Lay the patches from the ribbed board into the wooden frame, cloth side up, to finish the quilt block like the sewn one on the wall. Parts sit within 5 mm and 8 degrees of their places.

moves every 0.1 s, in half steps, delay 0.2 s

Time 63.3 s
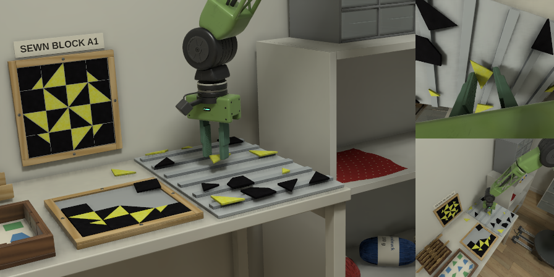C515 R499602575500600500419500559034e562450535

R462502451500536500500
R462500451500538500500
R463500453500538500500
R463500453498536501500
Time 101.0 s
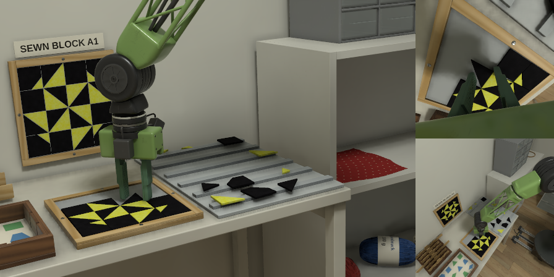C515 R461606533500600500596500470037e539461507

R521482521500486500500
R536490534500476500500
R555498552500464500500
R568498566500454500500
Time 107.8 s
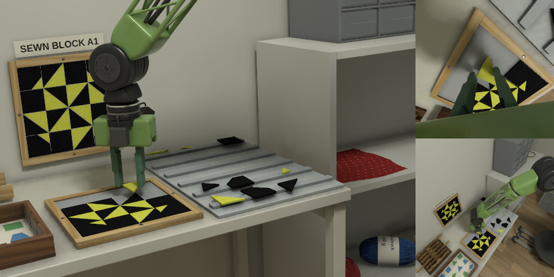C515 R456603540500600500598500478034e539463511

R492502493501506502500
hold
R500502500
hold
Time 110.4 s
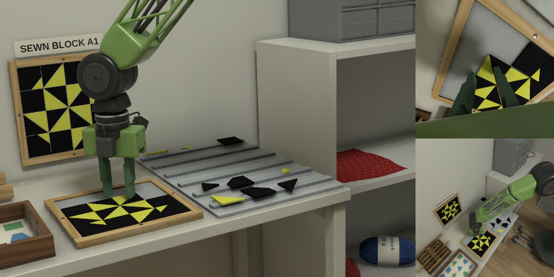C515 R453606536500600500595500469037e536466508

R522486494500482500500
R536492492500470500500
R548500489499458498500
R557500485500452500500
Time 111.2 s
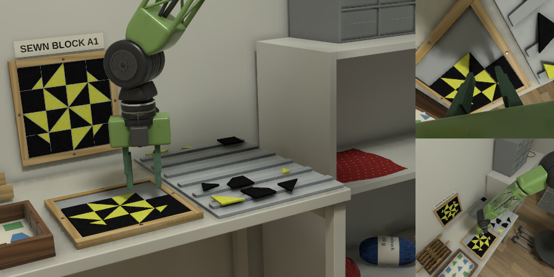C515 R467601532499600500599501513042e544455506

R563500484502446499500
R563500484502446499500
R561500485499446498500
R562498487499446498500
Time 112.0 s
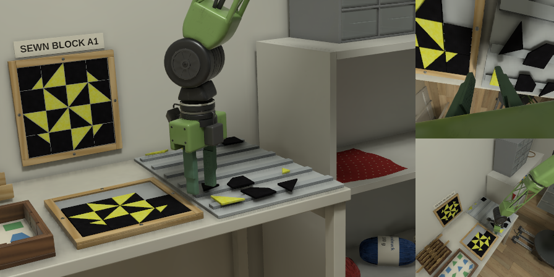C515 R495601525499600500557500582042e556441504

R522498494500482500500
R512500497500490500500
hold
hold
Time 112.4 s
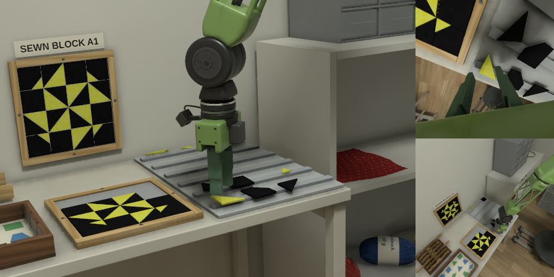C515 R503601523500600500537500593042e559438503

hold
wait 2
R500508500
R500514500
R500518500
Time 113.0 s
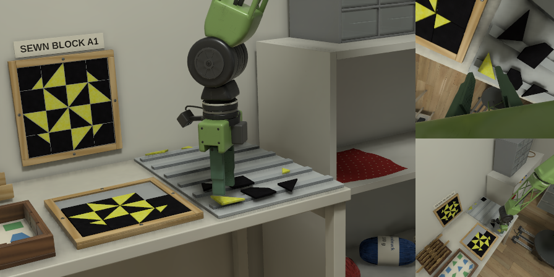C515 R503601523500600500534500594042e559438503

R502518499
R500516500
R500512500
R500508500
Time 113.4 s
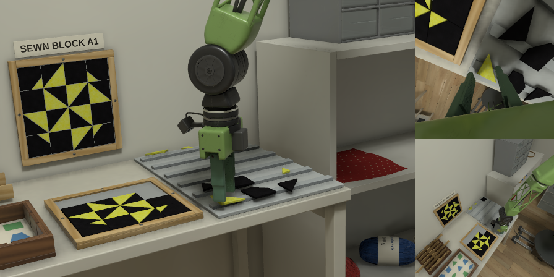C515 R504605523500600500534500594042e557440504

R500506500
hold
hold
R500500500500500500488
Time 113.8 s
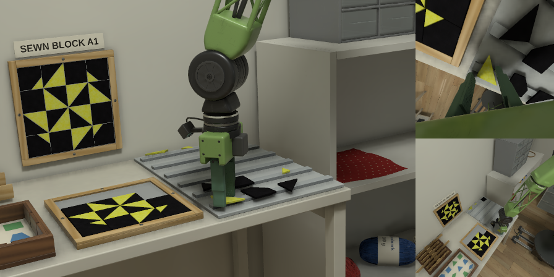C515 R504607523500600500534500594042e555441505

hold
hold
hold
hold
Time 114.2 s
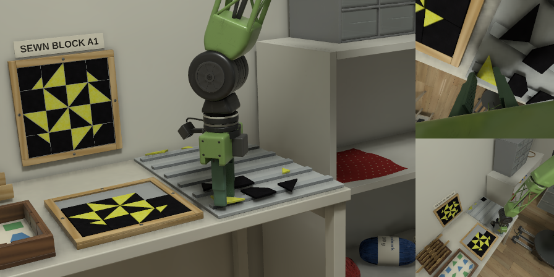C515 R504607523500600500534500594034e555442505

R500500500500500500495
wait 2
R500490500
R500480500
R496476502
R488480503
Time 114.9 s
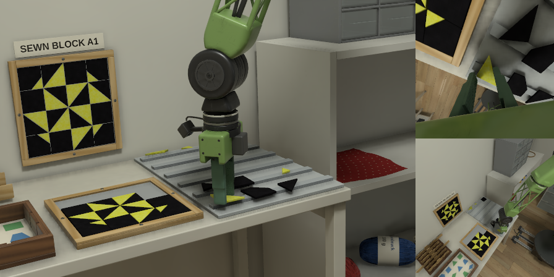C515 R503605523500600500534500594034e556441505

R472486511500498500500
R453492517
R432498525500498500500
R417500530500496500500
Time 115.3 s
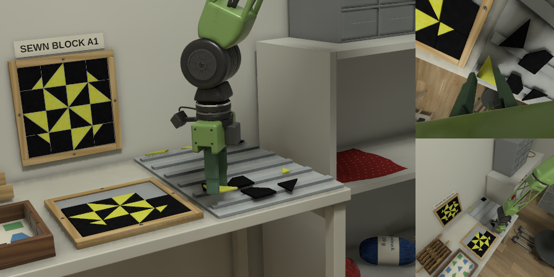C515 R500601524500600500534500594034e557439504

R408502534
R408500536501498502500
R418502531501496502500
R432504525
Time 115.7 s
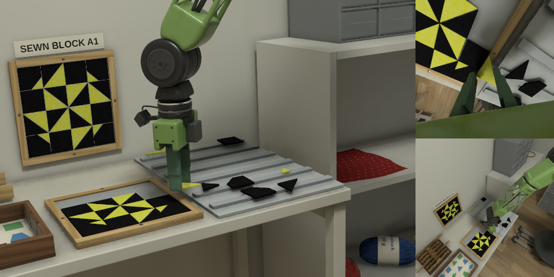C515 R481601532500600500532500595034e551447507

R455506516
R474508510
R486508504
R496510502
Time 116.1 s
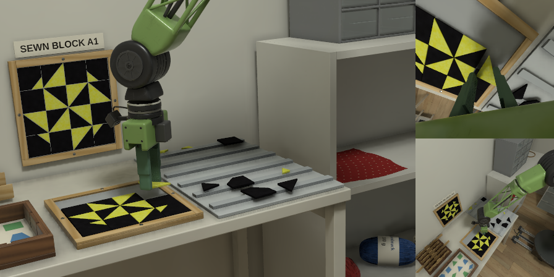C515 R468602536500600500530500595034e544456509

hold
R500506500
hold
hold
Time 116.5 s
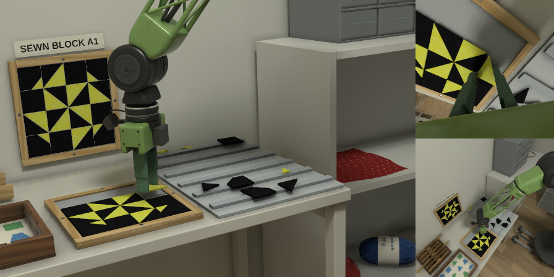C515 R467604537500600500530500595034e543457509

hold
R502504499
R502508499
R500510500
R500510500
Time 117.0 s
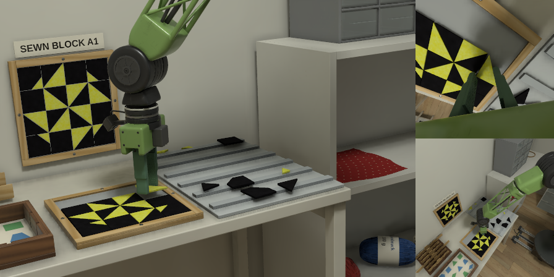C515 R467604537500600500530500595034e543458510

R500510500
R500508500
hold
hold
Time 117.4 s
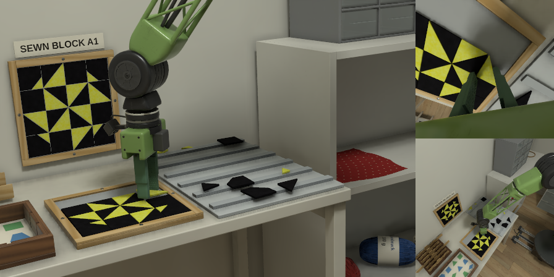C515 R467606537500600500530500595034e542459510

R500500500
R501500497
hold
hold
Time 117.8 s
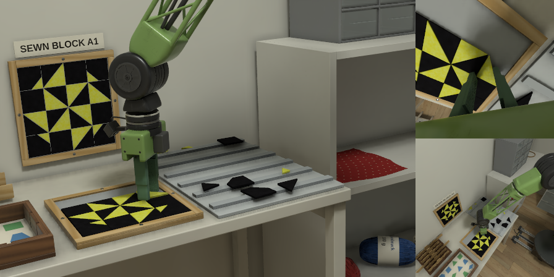C515 R467607537500600500530500595034e541459510

hold
R500500500500500500510
R500500500500500500503
hold
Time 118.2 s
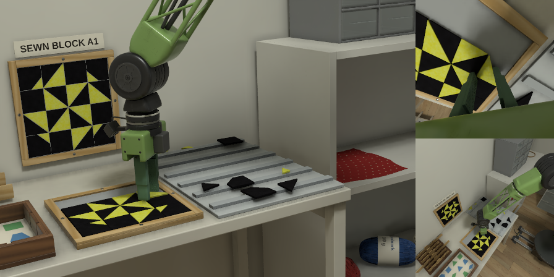C515 R467607537499600500530500595034e541459510

R500492500
R500478500
R503472501500502500500
R507478501499506498500
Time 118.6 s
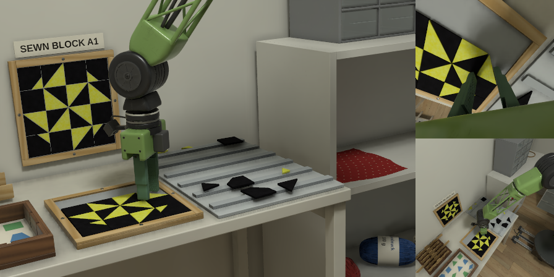C515 R467606536499600500530500595037e542459510

R515486504497516497500
R523492507497528497503
R534498511497540497500
R543500513496548495500
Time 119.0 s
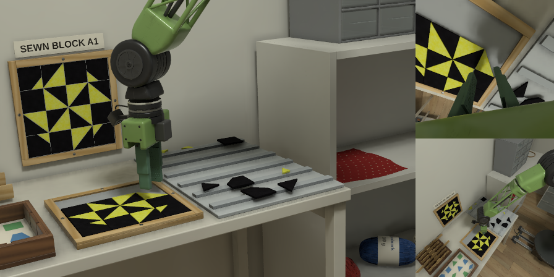C515 R469601537501600499539501592037e544456510

R549500515493554494500
R550500517493556494500
R551500516495556494500
R549498515496554491500
